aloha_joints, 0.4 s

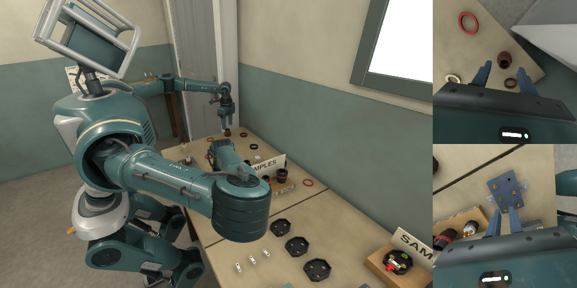R joints 99 61 -116 135 -100 74 -6, 311 -224 55, 0 -1 -100, -98 18 0, 18. L joints 87 37 -97 69 -89 81 -28, 572 260 67, 1 0 -100, 87 50 0, 56. Torso joints 338. Base. Camera 103 -684 598, 33 79 -53, 90 -43 -8
[1.527, 0.649, -1.691, 1.205, -1.552, 1.415, -0.493, 0.51, 1.726, 1.073, -2.031, 2.355, -1.751, 1.298, -0.104, 0.16, 0.338, 0.000, 0.000, 0.000]

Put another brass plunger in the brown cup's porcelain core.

[1.527, 0.648, -1.691, 1.205, -1.553, 1.415, -0.492, 0.51, 1.706, 1.079, -2.039, 2.354, -1.783, 1.278, -0.103, 0.16, 0.337, 0.000, 0.000, 0.000]
